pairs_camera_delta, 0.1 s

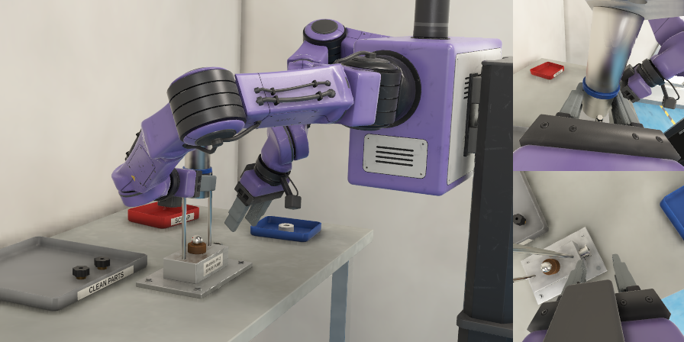R -28 99 1721, -42 75 52, 67 -13 73, 51. L -114 20 1629, 40 1 92, 91 11 -40, 50. Base. Camera 1348, 3 -98 -19

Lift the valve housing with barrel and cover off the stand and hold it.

R: position x=-22 y=+12 z=-49 rotation rx=+1.0 ry=-9.1 rz=-0.4 | L: position x=+0 y=-52 z=-17 rotation rx=+0.6 ry=+0.1 rz=-0.1 grip=-10 | base forward=+0 left=+0 turn_left=+0.0
